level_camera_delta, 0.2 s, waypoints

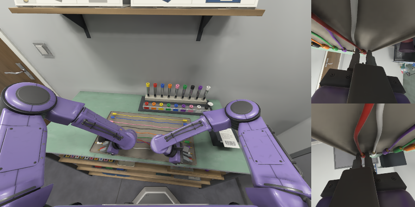R 174 597 173, 76 64 -10, 12 1 99, 13. L -287 595 229, -77 64 6, -7 0 -100, 22. Base. Head 0 46. Camera 619, 0 72 70, 100 0 0

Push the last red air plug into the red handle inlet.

R500501500501501500487 L493500500500485500500 B500500500 E499500
